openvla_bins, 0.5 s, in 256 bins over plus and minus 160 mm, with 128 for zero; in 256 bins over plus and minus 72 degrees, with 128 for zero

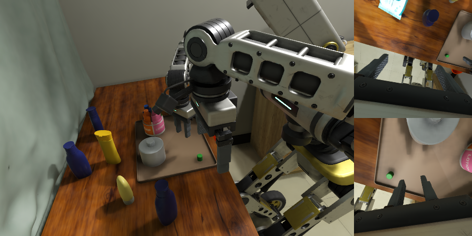R 23 49 783, 11 82 57, -68 -35 64, 36. L 71 57 438, 11 82 57, -22 -54 81, 110. Base. Camera 585, -11 -82 -57

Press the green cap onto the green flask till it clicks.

169 170 106 128 128 128 84 128 128 128 128 128 128 255 128 128 128
